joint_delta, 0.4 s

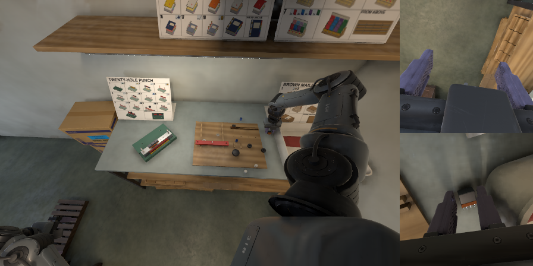R joints 49 94 -111 73 -40 9 -42, 91 -759 24, -20 -11 -97, -86 -46 23, 31. L joints 34 6 -4 74 22 -110 14, 604 303 151, 0 0 -100, 58 -82 0, 94. Torso joints 573. Base. Camera 200 -57 812, 30 -44 -85, -82 -57 0

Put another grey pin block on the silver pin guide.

R494493493494513504506500 B500500500
